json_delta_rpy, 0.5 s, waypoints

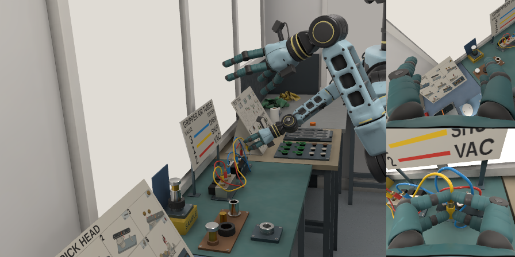R 601 -310 122, 86 29 -42, 22 -95 -22, 0, tips 19 -5 109, 19 8 109, -19 10 108, -19 -10 108. L 394 438 559, 85 -21 -48, -43 -80 -41, 112, tips 19 66 131, 19 -66 131, -19 -66 131, -19 66 131. Base. Camera 147 1458 737, 35 -90 -27, -94 -34 -7

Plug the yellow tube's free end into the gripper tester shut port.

{"right": {"position": {"x": 24.7, "y": -5.9, "z": 9.2}, "rotation": {"roll": -4.6, "pitch": -18.8, "yaw": -10.6}, "thumb": {"thumb_x": 0.0, "thumb_y": 8.0, "thumb_z": -6.3}, "index": {"index_x": 0.0, "index_y": -13.0, "index_z": -10.0}, "middle": {"middle_x": 0.0, "middle_y": -10.5, "middle_z": -8.0}, "ring": {"ring_x": 0.0, "ring_y": 10.2, "ring_z": -7.9}}, "left": {"position": {"x": 0.0, "y": 0.1, "z": -0.1}, "rotation": {"roll": 0.0, "pitch": -0.1, "yaw": 0.0}}, "base": {"forward": -0.1, "left": -0.1, "turn_left": 0.0}}
